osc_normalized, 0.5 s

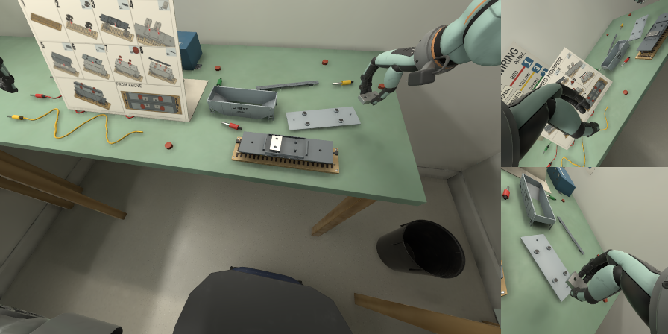R 606 -165 909, 2 1 -100, 87 49 2, 19, tips 13 22 105, 18 53 105, 3 53 106. L 376 434 1043, 0 0 -100, -97 25 0, 29, tips 13 -18 105, 17 -60 105, 4 -60 106. Base. Camera 227 17 1200, 47 14 -87, 18 -98 -6

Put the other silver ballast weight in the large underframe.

[-0.229, 0.290, 0.000, -0.002, 0.009, 0.573, 0.89, -0.011, -0.004, 0.001, 0.000, 0.000, 0.000, 0.003, -0.007, -0.004, 0.000, 0.000, 0.000, 0.000, 0.000, 0.000, 0.29, 0.000, 0.000, 0.000, 0.000, 0.000, 0.000, 0.000, 0.000, 0.000, 0.000, 0.000, 0.000]
